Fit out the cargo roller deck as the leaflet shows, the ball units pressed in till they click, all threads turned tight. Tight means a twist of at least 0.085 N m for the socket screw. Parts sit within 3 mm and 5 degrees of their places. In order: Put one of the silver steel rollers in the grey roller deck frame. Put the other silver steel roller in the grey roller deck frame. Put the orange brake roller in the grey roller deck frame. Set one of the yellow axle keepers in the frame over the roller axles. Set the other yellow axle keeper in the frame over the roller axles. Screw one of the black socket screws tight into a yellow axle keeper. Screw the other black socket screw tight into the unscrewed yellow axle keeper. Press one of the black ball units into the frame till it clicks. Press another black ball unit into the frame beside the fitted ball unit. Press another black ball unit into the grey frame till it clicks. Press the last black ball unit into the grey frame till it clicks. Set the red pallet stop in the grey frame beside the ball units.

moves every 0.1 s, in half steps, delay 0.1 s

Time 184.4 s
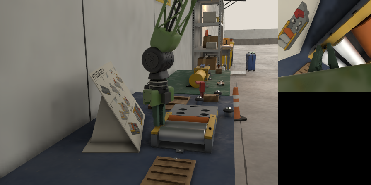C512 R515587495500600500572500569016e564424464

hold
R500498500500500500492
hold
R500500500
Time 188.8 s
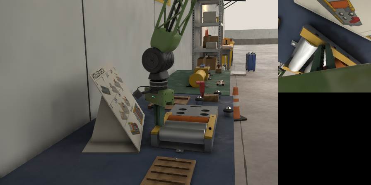C512 R515587495500600500450500587009e564424464

R500498500500580500500
R499498499500580500500
R499498499500580500500
R499498499500568500500
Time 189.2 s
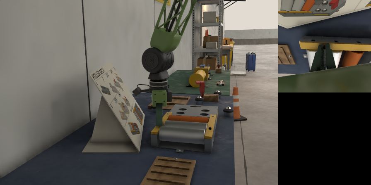C512 R515587495500600500509500600009e564424464

R500498500500536500500
R500498500500510500500
hold
R499498499
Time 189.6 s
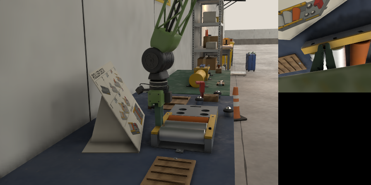C512 R515587495500600500533500594009e564424464

R499498499500500500507
hold
hold
hold
R501500501500486500500
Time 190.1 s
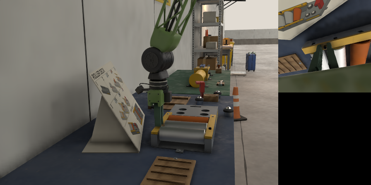C512 R515587495500600500533500594016e564424464

R500500500500454500500
R500500500500430500500
R500500500500420500500
R500500500500420500500
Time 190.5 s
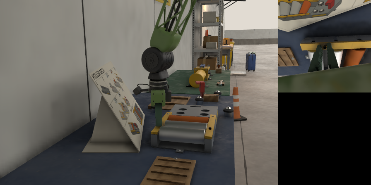C512 R515587495500600500503500600016e564424464

R500500500500420500500
R500500500500420500500
R500500500500420500500
R500500500500418500500
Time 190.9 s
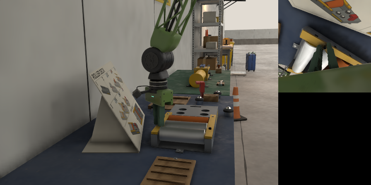C512 R515587495500600500444500583016e564424464

R500500500500418500500
R500500500500420500500
R500500500500420500500
R500500500500420500500
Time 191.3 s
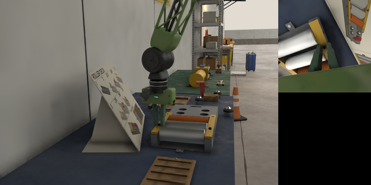C512 R515587495500600500406500535016e564424464

R500500500500420500500
R500500500500420500500
R500500500500418500500
R500500500500418500500
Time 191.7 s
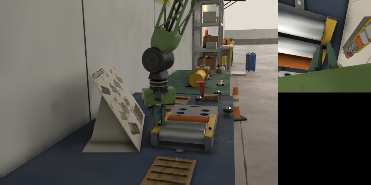C512 R515587495500600500403500474016e564424464

R500500500500420500500
R500500500500420500500
R500500500500420500500
R500500500500420500500
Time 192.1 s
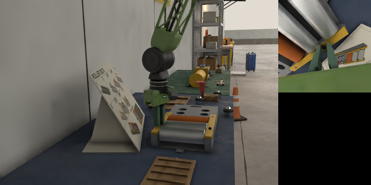C512 R515587495500600500443500418016e564424464

R500500500500420500500
R499500501500420500500
R499500501500418500500
R500500500500418500500
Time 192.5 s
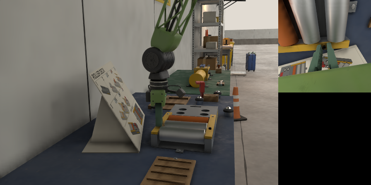C512 R515587495499600500493500400016e564424464

R501500499501420499500
R500500500501420499500
R500500500500420500500
R501500501500420500500
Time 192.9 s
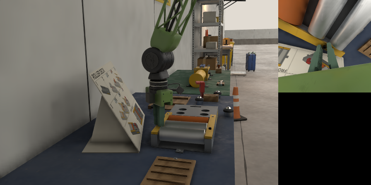C512 R515587495500600500552500415016e564424464

R500500500500420500500
R499500499500420500500
R500500500500418500500
R500500500500420500500
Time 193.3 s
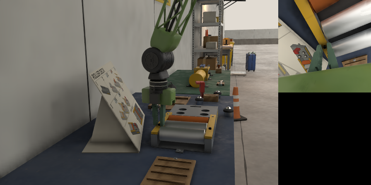C512 R515587495500600500592500461016e564424464

R500500500500448500500
R500500500500480500500
hold
R500500500500500500485
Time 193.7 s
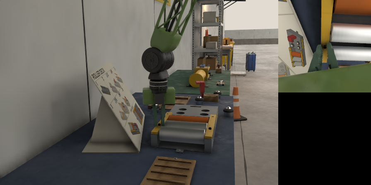C512 R515587495500600500600500500016e564424464

hold
hold
hold
hold
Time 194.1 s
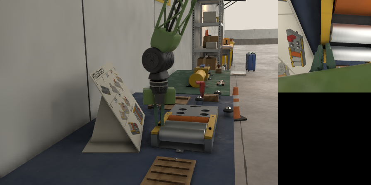C512 R515587495500600500600500500009e564424464

hold
R499500501500504500500
R499500501500528500500
R499500501500560500500
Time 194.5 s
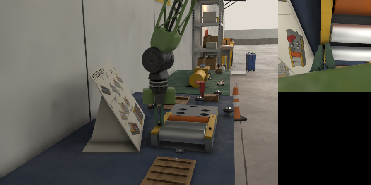C512 R515587495500600500600500496008e564424464

R499500501500578500500
R499500501500582500500
R499500501500582500500
R500500500501582501500
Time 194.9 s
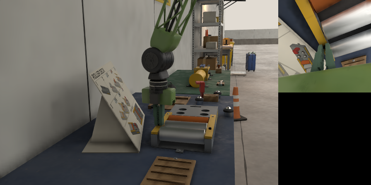C512 R515587495500600500586500449008e564424464

R500500500501582501500
R500500500500580500500
R500500500499580499500
R500498500500580500500
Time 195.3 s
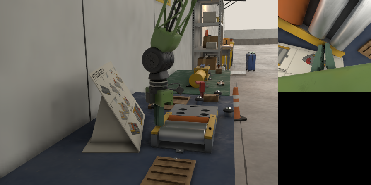C512 R515587495500600500540500409008e564424464

R500498500500580500500
R500498500500580500500
R500498500500580500500
R500498500500580500500
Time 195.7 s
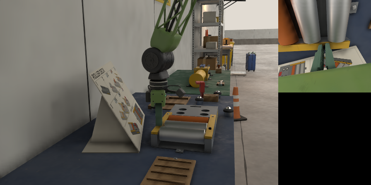C512 R515587495500600500480500402008e564424464

R500498500500582500500
R500498500500582500500
R499498499500580500500
R499498499500580500500
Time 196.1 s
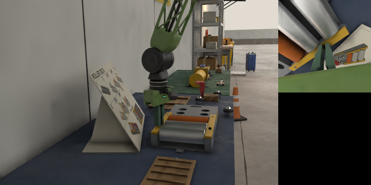C512 R515587495500600500427500432008e564424464

R499498499500580500500
R499498499500580500500
R499498499501580501500
R499498499501580501500
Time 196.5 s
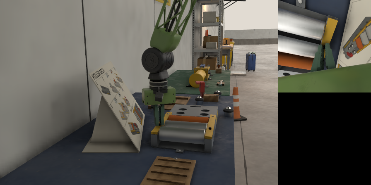C512 R515587495500600500400500495008e564424464

R499498499500580500500
R499498499499580501500
R499498499499580501500
R499498499500580500500
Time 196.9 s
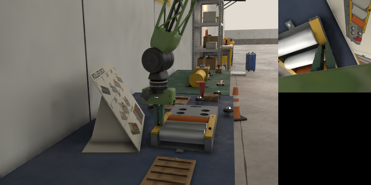C512 R515587495500600500412500547008e564424464

R499498499500580500500
R499498499500580500500
R499498499500580500500
R497498500500572500500
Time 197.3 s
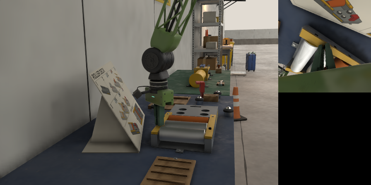C512 R515587495501600500455500589008e564424464

R497498500501544501500
R497498500501516501500
hold
hold
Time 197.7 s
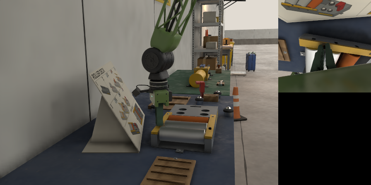C512 R515587495500600500487500599008e564424464

hold
hold
R500498500
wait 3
R500500500500500500510
R500500500500500500507
hold
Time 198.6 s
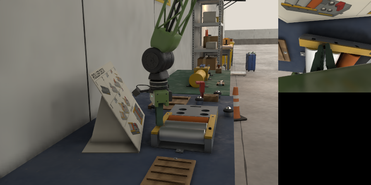C512 R515587495500600500488500599011e564424464

hold
hold
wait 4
R500502500
hold
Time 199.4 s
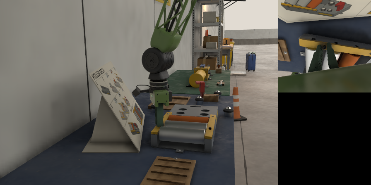C512 R515587495500600500488500599015e564424464

hold
hold
R500500500500482500500
R500500500500454500500
R500500500500436500500
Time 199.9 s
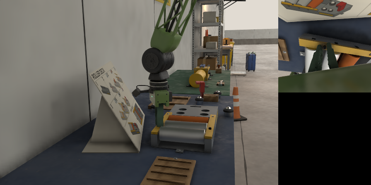C512 R515587495500600500477500597015e564424464

R500500500500432500500
R500500500500432500500
R500500500500432500500
R500500500500432500500
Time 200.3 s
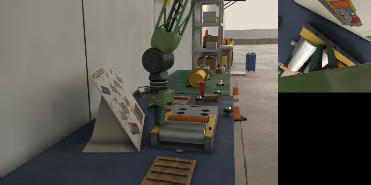C512 R515587495500600500437500578015e564424464

R499500501500432500500
R499500501500450500500
R500500500
R501500499500496500500
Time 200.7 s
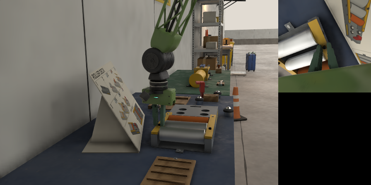C512 R515587495500600500408500539015e564424464

hold
hold
R500500500500502500485
hold
R500500500500500500500
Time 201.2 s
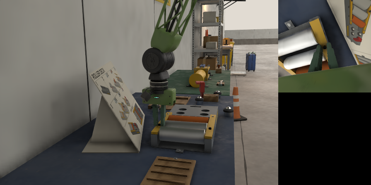C512 R515587495500600500408500539015e564424464

hold
hold
hold
hold
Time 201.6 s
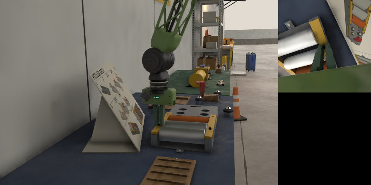C512 R515588495500600500408500539009e564424464

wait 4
R500500500500502500500
R500500500500514500500
R500500500500526500500
R500500500500530500500
R500500500500492500500
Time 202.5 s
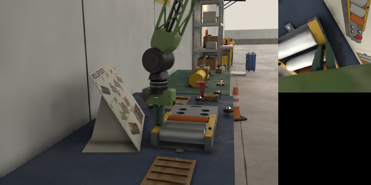C512 R515588495500600500412500548009e564424464

R500500500500478500500
hold
hold
hold
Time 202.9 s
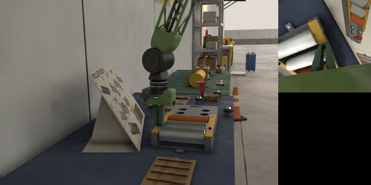C512 R515588495500600500410500544009e564424464

R500500500500500500510
R500500500500500500507
hold
hold
hold
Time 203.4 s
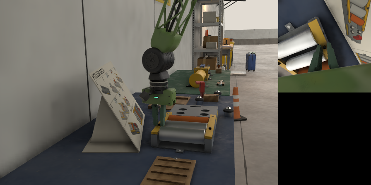C512 R515587495500600500410500544016e564424464

hold
hold
R500500500
R500498500
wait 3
R500500500500498500500
R500500500500496500500
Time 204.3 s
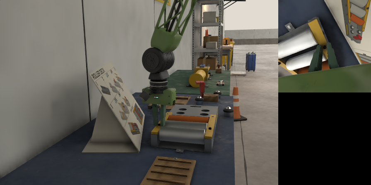C512 R515587495500600500410500544016e564424464

hold
hold
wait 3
R500500500500500500484
hold
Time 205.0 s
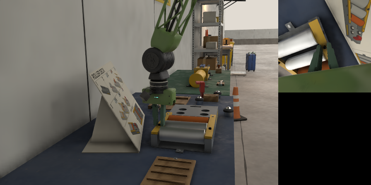C512 R515587495500600500410500543016e564424464

hold
hold
hold
hold
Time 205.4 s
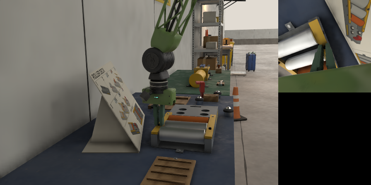C512 R515587495500600500409500542008e564424464

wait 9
R500500500500506500500
R500500500500514500500
R500500500500520500500
R500500500500494500500
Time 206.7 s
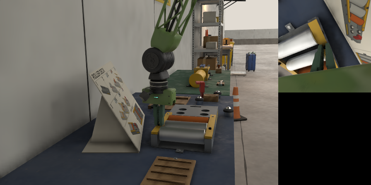C512 R515587495500600500411500546008e564424464

hold
hold
hold
hold
R500500500500500500510
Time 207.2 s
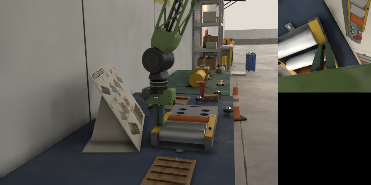C512 R515587495500600500410500544008e564424464

R500500500500500500507
hold
hold
hold
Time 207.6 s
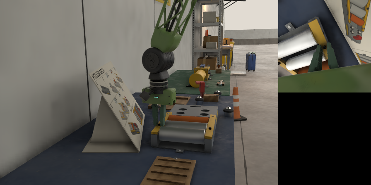C512 R515587495500600500410500544015e564424464

hold
R500482503
R501464510499504501500
R503458538493518507500
R504466570485534511540
R506476589481540515540
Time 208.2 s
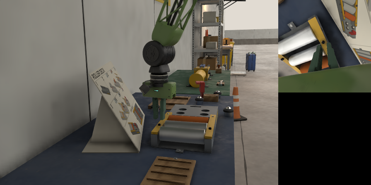C512 R515581499498600498413499549015e569420465

R503482595482542519540
R503490598484542520538
R503494598484542520500
R501496599485542522500
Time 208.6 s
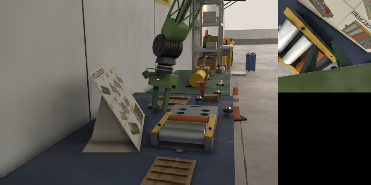C512 R517577519482598488433497574050e579422481

R501498602485540525500
R501498602486538526500
R502500603489538526500
R500502603489538526500
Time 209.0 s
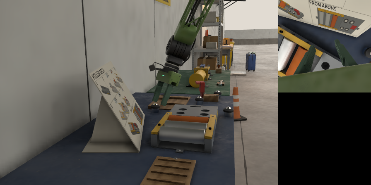C512 R517576542461591486460497591061e588427496

R501502605492538527500
R502504606495538527500
R504504605496536528500
R504508602497534527500
